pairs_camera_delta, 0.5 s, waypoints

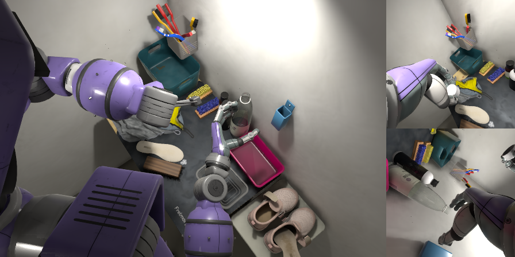R 143 -22 793, 82 -53 21, -57 -72 39, 76, tips 15 2 125, 21 92 125, 4 92 125, -12 93 122. L -85 -51 779, 6 43 90, 37 83 -42, 23, tips 16 -28 124, 25 -65 125, 7 -66 125, -10 -43 56. Camera 957, -5 -44 -90

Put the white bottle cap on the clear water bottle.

R: position x=-21 y=-14 z=+69 rotation rx=+0.0 ry=+0.0 rz=-0.1 thumb thumb_x=+0 thumb_y=+1 thumb_z=+0 index index_x=+0 index_y=+1 index_z=+1 middle middle_x=+0 middle_y=+0 middle_z=+0 ring ring_x=+0 ring_y=+0 ring_z=+0 | L: position x=-12 y=-29 z=-56 rotation rx=-1.6 ry=-7.1 rz=-14.5 grip=-15 thumb thumb_x=+3 thumb_y=-35 thumb_z=-15 index index_x=-4 index_y=+18 index_z=-6 middle middle_x=-1 middle_y=+18 middle_z=-8 ring ring_x=+0 ring_y=+0 ring_z=+0
